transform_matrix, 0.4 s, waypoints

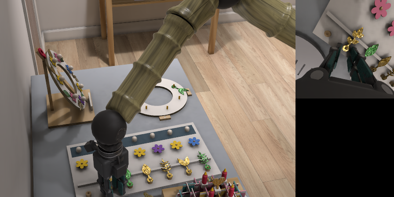R 788 84 32, 0 0 -100, -71 -70 0, 27. Camera 617 842 961, 8 -78 -62, -99 -11 1
matrix: 0.701 -0.713 0.004 0.788 -0.713 -0.701 -0.004 0.084 0.005 0.000 -1.000 0.032; gripper: 0.027

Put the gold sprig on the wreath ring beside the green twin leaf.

matrix: 0.701 -0.713 0.005 0.788 -0.713 -0.701 -0.004 0.084 0.006 -0.001 -1.000 0.035; gripper: 0.012
